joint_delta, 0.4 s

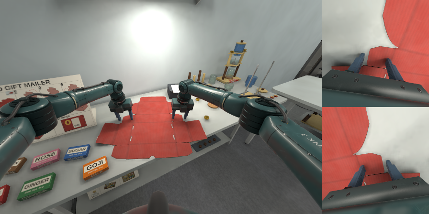R joints 82 13 -91 45 85 -76 32, 634 -120 15, 11 6 -99, 2 -100 -6, 60. L joints 84 21 -98 47 95 -76 28, 627 194 15, 4 -7 -100, 4 -100 7, 61. Torso joints 292. Base. Camera 115 -2 475, 80 -1 -60, -2 -100 0

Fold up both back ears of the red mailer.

R507476481483520509504499 L498482502491501502507499 B500500500
